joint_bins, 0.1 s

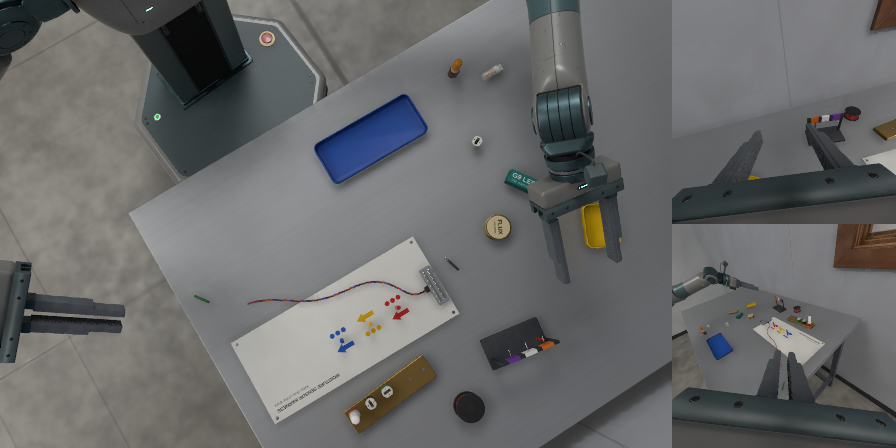R joints -6 55 36 129 -81 76 -2, 482 -382 1044, 59 63 -50, 58 -76 -28, 13. L joints 61 42 -57 92 -141 51 34, 860 253 970, 83 -22 -51, -26 -97 -1, 80. Torso joints 675. Base. Camera 653 -109 1892, -10 8 -99, 61 80 0

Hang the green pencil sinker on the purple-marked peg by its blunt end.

143 140 104 126 125 127 137 26 129 130 129 129 131 129 126 160 128 128 128 128
